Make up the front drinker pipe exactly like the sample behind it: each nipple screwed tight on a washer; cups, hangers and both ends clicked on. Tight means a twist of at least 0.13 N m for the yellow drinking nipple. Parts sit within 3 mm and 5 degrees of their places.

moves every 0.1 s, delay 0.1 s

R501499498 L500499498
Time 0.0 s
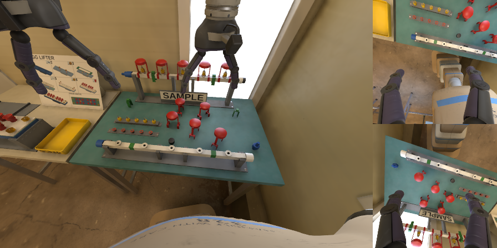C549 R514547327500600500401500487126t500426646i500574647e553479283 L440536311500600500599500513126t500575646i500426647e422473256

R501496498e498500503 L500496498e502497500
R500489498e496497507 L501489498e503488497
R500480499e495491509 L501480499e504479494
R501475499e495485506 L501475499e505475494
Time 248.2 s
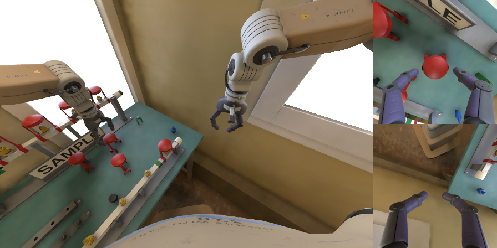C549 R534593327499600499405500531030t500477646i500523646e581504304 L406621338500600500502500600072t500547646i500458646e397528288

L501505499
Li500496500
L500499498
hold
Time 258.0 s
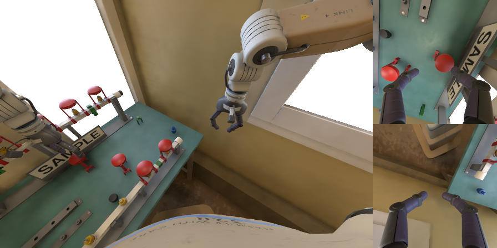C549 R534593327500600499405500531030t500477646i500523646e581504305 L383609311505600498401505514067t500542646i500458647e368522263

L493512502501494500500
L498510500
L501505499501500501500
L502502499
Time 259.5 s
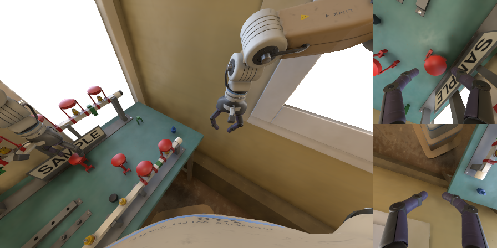C549 R534593327500600499405500531030t500477646i500523646e581504305 L380615313504600500400504506067t500542646i500458647e368525263

L503515500500500504500t500498500i500503500
L502514499i500499500
L501510499
L501505499
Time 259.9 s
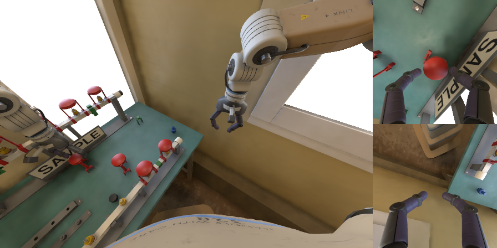C549 R534593327500600499405500531030t500477646i500523646e581504304 L381622313500600499400500506061t500540646i500462647e369528266

hold
hold
hold
L500498498t500495500i500505500
L499498498500501500500
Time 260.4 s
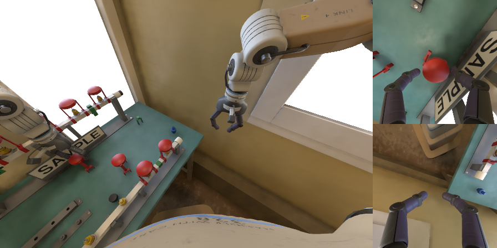C549 R534593327500600499405500531030t500477646i500523646e581504305 L381622313500600500400500506062t500540646i500461646e369529266

Lt500495500i500505500
Lt500495500i500505500
Lt500499500i500502500
L501497499t500496499i500507499
L502490499t500493499i500512498
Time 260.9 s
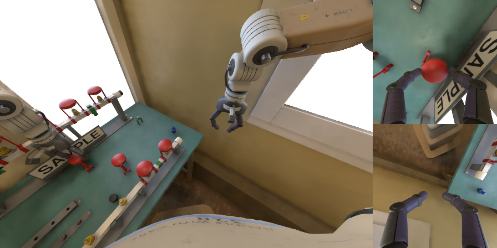C549 R534593327500600499405500531030t500477646i500523646e581504305 L380622313500600500400501507053t500535646i500465647e369529265

L503482498t500491498i500514497
L505474498e502486499
L508469498500499500500t500490498i500514497e503483499
L514461499e505480500
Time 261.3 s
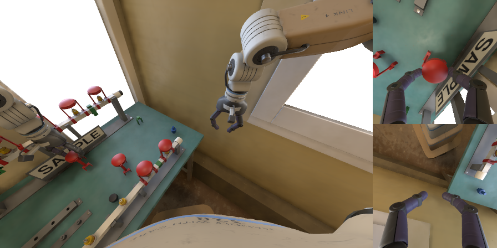C549 R534593327500600499405500531030t500477646i500523646e581504304 L382613312500600500400500507049t500534646i500467646e369523264

L518457499e508475501
L517460498e510473501
L514467498e511476502
L509479499e509483502
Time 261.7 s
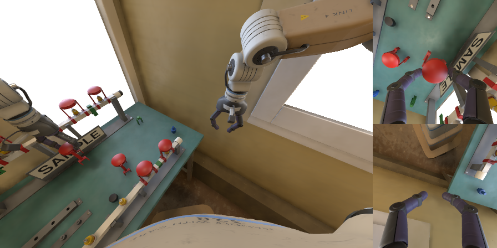C549 R534593327500600499405500531030t500477646i500523646e581504305 L388597312500600500400500506049t500533646i500468646e371513263

L506488499e507489502
hold
hold
hold
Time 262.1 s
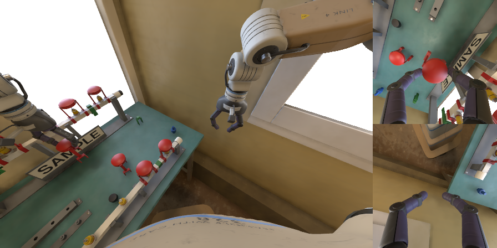C549 R534593327500600499405500531030t500477646i500523646e581504304 L389594312500600500400501506049t500533646i500468646e373510263

hold
hold
hold
L501499499
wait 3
B498502504
B491507517
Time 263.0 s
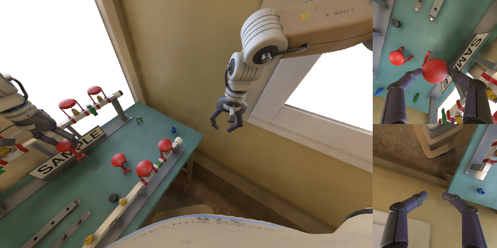C549 R534593327499600499405500531030t500477646i500523646e581504304 L389595312500600500400500506049t500533646i500468646e373510262

B481514534
L498498495501500500500 B472520551
B466524561
B464525566
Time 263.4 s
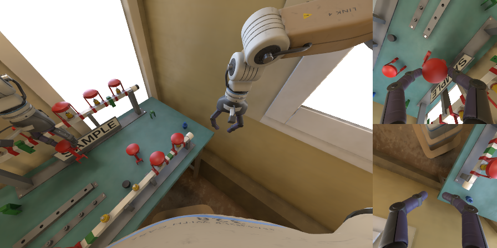C549 R534593326499600499405499531030t500477646i500523646e584504303 L389594311500600500400500506049t500533646i500468646e374510265

B464525565
B468522558
B476517543
B485511527
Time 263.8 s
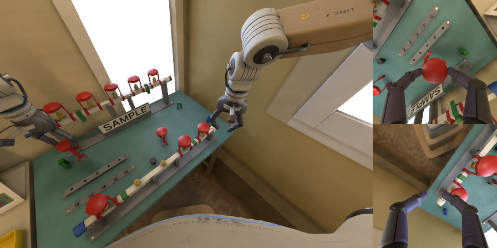C549 R535593327500600500405500531030t500477646i500523646e584504305 L390595312501600500400501506049t500533646i500468646e375510267

hold
L502499502
hold
hold
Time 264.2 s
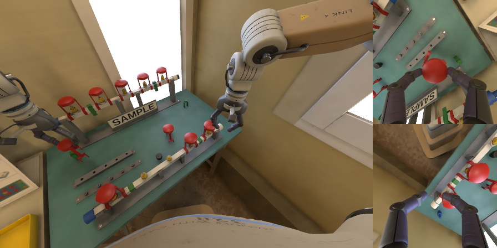C549 R535593327499600499405500531030t500477646i500523646e581504304 L390595313500600500400500506049t500533646i500468646e373510263

hold
hold
hold
hold
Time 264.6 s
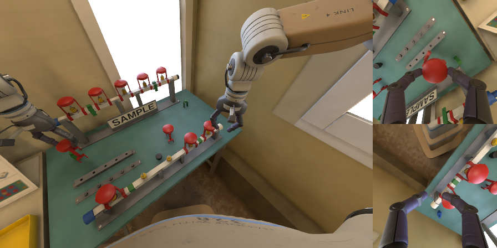C549 R534593327500600500405500531030t500477646i500523646e581504305 L389595312500600500400500506049t500533646i500468646e373510263

hold
hold
L511495495500507500500
L523491492500516500500
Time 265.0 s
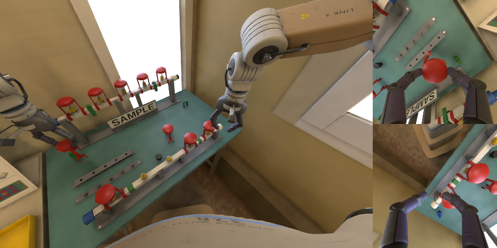C549 R534593327500600499405500531030t500477646i500523646e581504304 L389595312500600500400500507049t500533646i500468646e373510263

L537486489500526500500
L546483487500532500500
L551482485500536500500
L552482484500537500500e520481509
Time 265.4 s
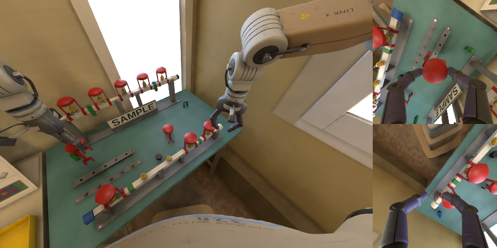C549 R534593327500600499405500531030t500477646i500523646e581504304 L405589307500600500410500545049t500533646i500468646e376506263

L553481483500538500500
L553482483500538500500
L554485484499539499500
L555489484499541499500
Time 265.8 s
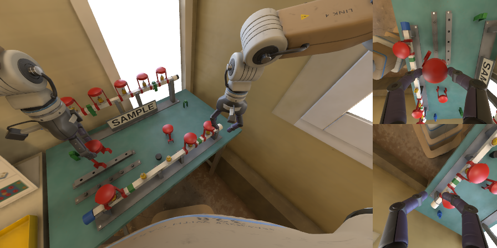C549 R534593327500600499405500531030t500477646i500523646e581504305 L426582301499600501447499585049t500533646i500468646e384498267

L553501484499541499500e534491518
L551515484500541499500e536498522
L544526486500538499500
L538531488500533499500
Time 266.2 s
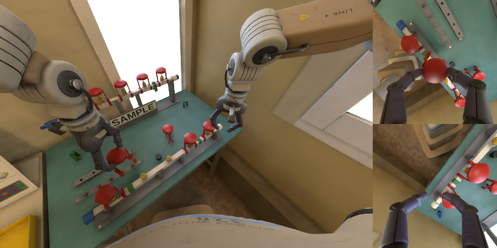C549 R534593327499600499405500531030t500477646i500523646e580504305 L449587294500600500509500600049t500533646i500468646e402495277

L525530492500523499500
L513524495500511499500
L504516497500504499500
L500508498
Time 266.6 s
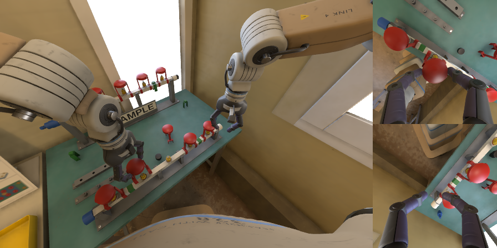C549 R534593327499600499405500531030t500477646i500523646e580504304 L457597291500600500531500595049t500533646i500468646e409500283

L499502499
hold
hold
hold
hold
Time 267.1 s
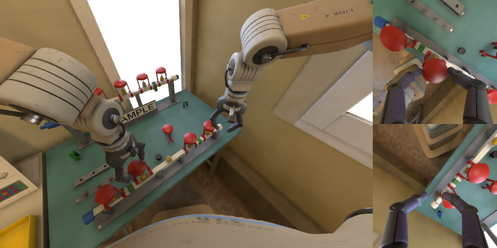C549 R534593327499600499405500531030t500477646i500523646e581504305 L457598292501600500531500595049t500533646i500468646e409502284

L499499499
L498499498
hold
L500498499
hold
